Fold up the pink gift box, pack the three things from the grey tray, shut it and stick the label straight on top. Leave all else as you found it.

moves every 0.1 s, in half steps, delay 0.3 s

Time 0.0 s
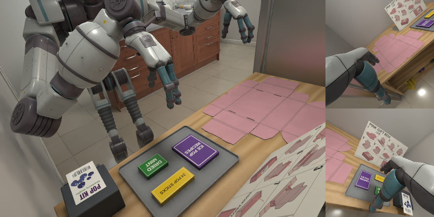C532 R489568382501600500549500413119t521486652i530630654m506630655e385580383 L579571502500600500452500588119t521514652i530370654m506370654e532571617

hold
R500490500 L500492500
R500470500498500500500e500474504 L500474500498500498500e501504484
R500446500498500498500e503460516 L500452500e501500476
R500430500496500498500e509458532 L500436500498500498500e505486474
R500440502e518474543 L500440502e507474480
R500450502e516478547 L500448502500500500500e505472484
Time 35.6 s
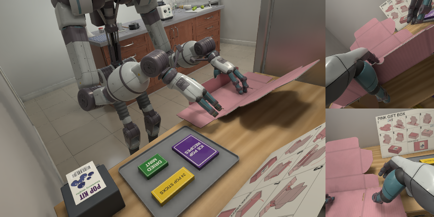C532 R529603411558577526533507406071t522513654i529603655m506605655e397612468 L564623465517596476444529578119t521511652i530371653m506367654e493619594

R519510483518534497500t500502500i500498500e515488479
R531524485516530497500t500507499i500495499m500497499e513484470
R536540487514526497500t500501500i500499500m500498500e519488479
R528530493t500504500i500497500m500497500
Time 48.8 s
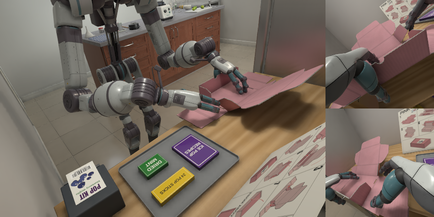C532 R525608423556558559574496433102t521497653i530619655m506619654e380610463 L564623465517596476444530578119t521511652i530370653m506367654e493619594

R513502482504496500500t500498500i500501500m500502500
R513502480504496500500t500496499i500504500m500504500
R513506482504496502500t500499500i500501500
R513504482504496500500t500496499i500505499m500505500
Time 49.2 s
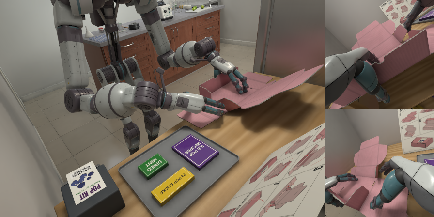C532 R528609419555556561575498434110t521493653i530623655m506623654e383608460 L564623465517596476444530578119t521511652i530370653m506367654e493619594

R513504482504498500500t500499500i499500500m500501500
R515506483504498500500t501496499i500505498m500504500
R522506489504498500500t501500500i500501500m500501500
R540520511508498496500t500496498i500504498m500504499
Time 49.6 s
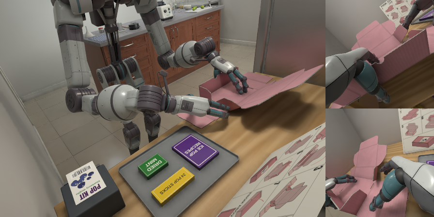C532 R530609416553555565577500437117t521489653i530626655m505627654e388606456 L564623465517596476444530578119t521511652i530370653m506367654e493619594

R555526532512498492500t500493497i500511495m500506497
R543522530510498494500t500490494i500513493m500509495
R518508511t500489494i500511493m500511493
Rt500489493i500510493m500511493
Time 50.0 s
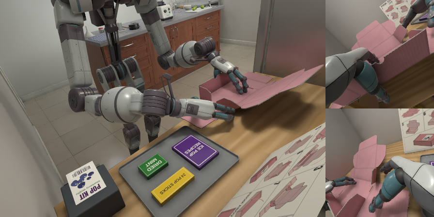C532 R535611414553551568578501438119t522487652i530628654m505630654e393605455 L564623465517596476444530578119t521511652i530370653m505367654e493619594

Rt498488493i500510492m500512492
R500502500t500489494i500509493m500510493
Rt500493496i500506495
Ri500504497
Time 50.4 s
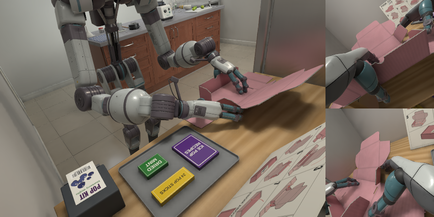C532 R540613418554547570579501439119t522475645i530642646m505642647e397607458 L564623465517596476444530578119t521511652i530370653m506367654e493619594

Ri500503498
hold
Ri501502499
hold
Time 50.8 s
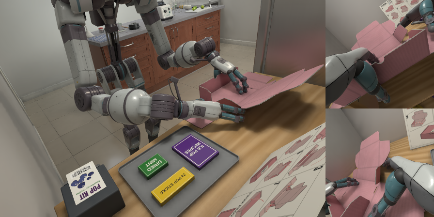C532 R540613418554547570579502439119t522465640i529650639m505652640e397607458 L564623465517596476444530578119t521511652i530370653m506367654e493619594

hold
R512502512i501500500
R525502521502500498500
R531502529
R529502529i501499501
R511498532498502500500
R491496536498504502500
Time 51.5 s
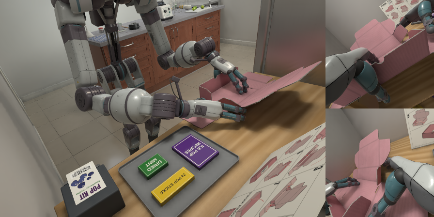C532 R543613421554546570579502438119t521464639i530652638m505652640e399607460 L564623465517596476444529577119t521511652i530370653m505367654e493619594

R477496539496504504500i501499501
R475494539496504502500i501499501
R477492539496506502500
R481494541496510502500i500498501
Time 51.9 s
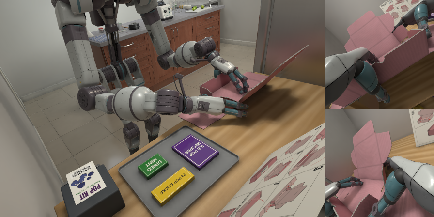C532 R545613426555546569578502437119t521464639i530652639m505652640e398609463 L564623465518596476444530577119t521511652i530370653m505367654e493619594

R487494536498512502500i500497501
R493496530500514502500
R501500522500516500500
R505502514500516500500i500497502e493512530
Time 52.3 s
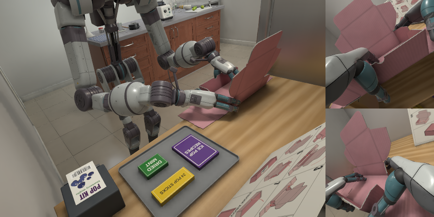C532 R540611434558549565574501433119t522464639i531652638m505652640e391612469 L564623465517596476444530577119t521511652i530370653m505367654e493619594

R506500508500510500500e494506512
Re496500502
Ri500497502
Rt500501500i500498501m501497502
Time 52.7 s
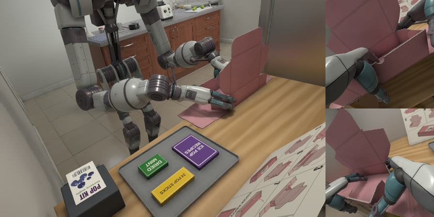C532 R540611438565550557565502424119t522465639i530651638m505652640e389616477 L564623465517595476444530577119t521511652i530370653m505367654e493619594

Rt500505502i501500500m501494504
Rt500509505m500491507
Rt500511506m500499500
Rt500504504i500495503m500497500
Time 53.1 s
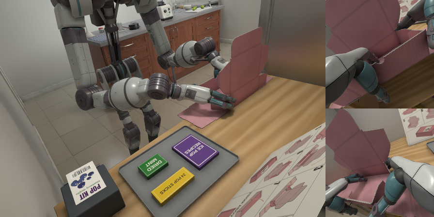C532 R540611438566550556564502423119t522465639i529651639m505651641e389616477 L564623465517595476444530577119t521511652i530371654m505368654e493619594

R502504502500500500500t500508504i500489505m500494500
Rt500513506i499485507m500489503
Rt500514505m500491502
Rt499514504i500489505m500491503 Lt500502500m501503501
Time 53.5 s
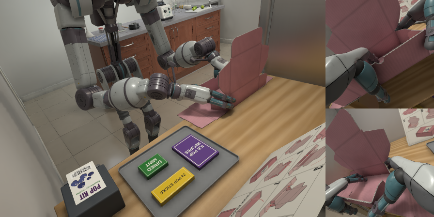C532 R540611438566550556564502423119t521472644i530651639m506649642e388616477 L564623465517596476444530577119t521511652i530371654m505368654e493619594

Rt499512504i500490505m500492503 Lt500503500i500499500m501502501
Rt499512504i500489505m500491503
Rt498512504i500488506m500490504 Lm501503501
L498500502
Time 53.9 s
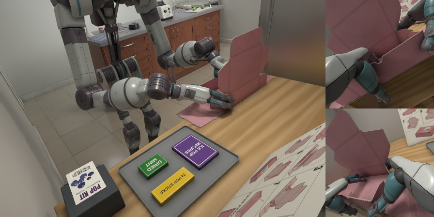C532 R540611438567550556564501423119t522477646i529645642m506645644e388616478 L564623465517596476444530577119t521511652i530371654m505368654e493619594

Ri500489505m500490503 L494478506
L499450514502498504500t500498501i500502501m501504501
R502504500t499515504i499488505m500489503 L507426522498496506500t500496501i500503501m500501500
Rt499517504 L511420528498494508500t500490503i500507502m500502500
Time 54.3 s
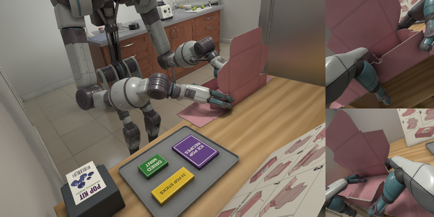C532 R540611438567550555563500422119t522478646i530644643m506644645e388616479 L564623466517596476444529577119t521514652i530370653m505368654e493619594

L515418527498494510500t500499500i500501500
L517420527498494510500t500498500i500503500m500504500
L517420527496494510500m500499500
R504508496502494502500 L519436521494488510500t500492502i500505501m500502500
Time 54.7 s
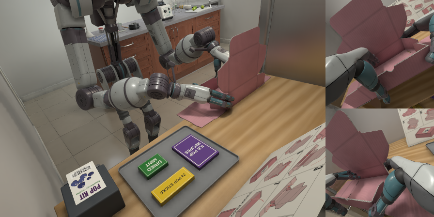C532 R540610438567550555563500423119t521477646i530641645m506641647e388616478 L564610470514596476441528576117t521510653i530373655m506372655e496618592

R512506488502490502500 L520462513491478514500t500500501i500501500
R515506479502488504500 L520486505489470516500t500498500i500503500m500504500e481508467
R517506477502486504500t499517505i499491504m499490503 L522494503489468516500m500504500e491504484
R515508477502486504500 L522496505489468516500t500499499i500504500m500504500e506498500
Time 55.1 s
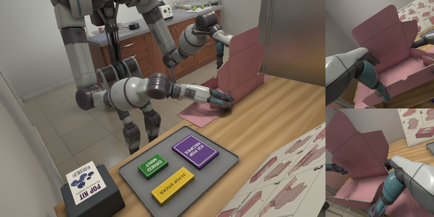C532 R540610438567550555564500423119t522478646i531641645m507641647e388616478 L567594475509596474435526572112t521507653i530377655m506373655e503616588

R517506477502486502500 L524494507487468517500t500497500m500504500e514496507
R517506477502486502500 L522496505485468519500t500496500i500503500m500504500e504500498
R517506477502486502500 L520494505487468517500t500496500m500504500e498502488
R517506477502488504500 L520492503487468517500t500496500i500503500m500505500e502498488
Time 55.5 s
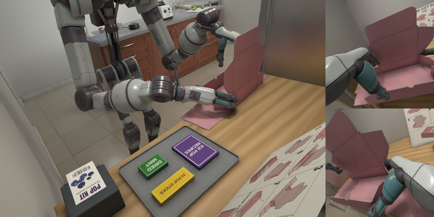C532 R543610434562550561570500429119t522477646i531641645m507641647e391613470 L571592476504595468419522554106t521505653i530381655m506378655e501617584

R517506477502488504500 L520494503487468517500t500498500i500501500m500501500e512496498
R517506477502488504500t500518505i498492503 L522496505487470517500t500491501i500506501m500503500e508498492
R517506477502486504500 L522496507487470517500t500500499i500500499m500501500e501500484
R517506477502486502500 L520494505487468518500t500498500i500503500m500505500e505498486
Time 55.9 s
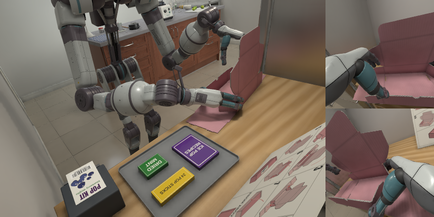C532 R546610431556550566576500435119t522477646i531641645m507641647e396609463 L575590477501591459407515532097t521500653i530384655m506383655e502617583

R517506477502486502500 L520496503487468518500t500500499i500501499e516494495
R517506479502488504500 L522498503487468517500t500496500i500505500m500505500e512496490
R517506479502488504500 L524500505487468517500t500497500i500502500m500501500e503498484
R515506477502488502500 L524502505487470517500t500489500i500506500m500504499e506498488
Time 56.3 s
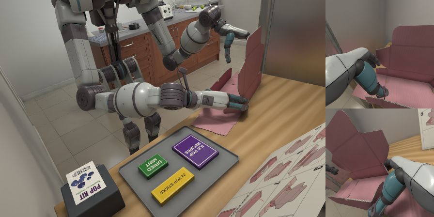C532 R549610426549550571582500443119t522478646i530642645m506641647e403604455 L580588478500586449400503507090t521497653i530387655m506386655e504616581

R515506475500486502500 L526506503487470518500t500498500i500502500m500502500e514494497
R515508477500486504500 L530522501485472519500t500496500i500505500m500505500e508498500
R517504477500488504500 L536532499485476517500t500499500i500502500m500501500e498500502
R517506477502488504500i499493503m499489503 L538546497485480515500t500490500i500506500m500503500e492504506
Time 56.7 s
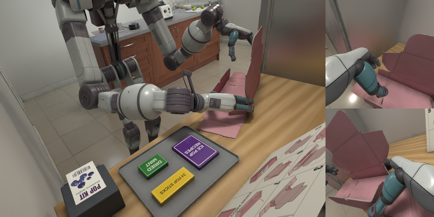C532 R552610423544550575586500449119t523478646i530642645m506641647e408601452 L584588478501581442401493488082t522492653i530391655m506390655e505616579

R517504477502486502500 L542550494484482511500t499500500i500501500e499500516
R517506477502486504500 L550562488486486511500t500499500i500503500m500505500e498502510
R517504477500488504500 L561568476488490508500t500501500i500502500m499505500e502500492
R513504482500490504500 L553554472492494504500i500501500m499500500
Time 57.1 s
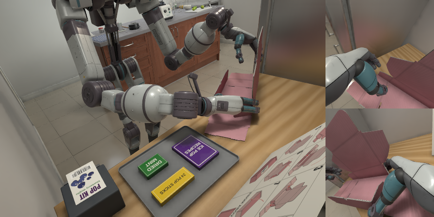C532 R554610419538550578590500456119t523478646i530642645m507641648e415596447 L590593478503575434406479472073t522487653i530396655m506393654e505615579

L527532483t501492500i500505500m500501500
R502504496502498502500t497518505 Lt500499500i500501500m500502500
L498498500t500498500i500502500m500502500
Lt500503500i500499500m500502500
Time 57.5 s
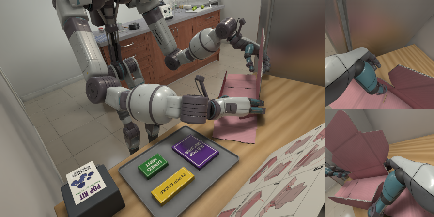C532 R557610416531551581593500464119t523478646i530642645m506641648e423591443 L601606474503569428410470467067t521486653i530399655m506398654e506615578

Lt500502500
R500506498
hold
L502502498
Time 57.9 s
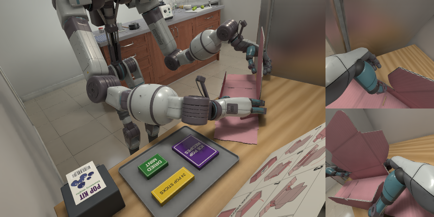C532 R557610416531550581593500464119t522478646i530642645m506641648e423590443 L602606473504569428410471467063t522483653i530401655m506399655e506615578

hold
Rt499518505i499494503m500488503
hold
hold
L471504465500496500500e510496502
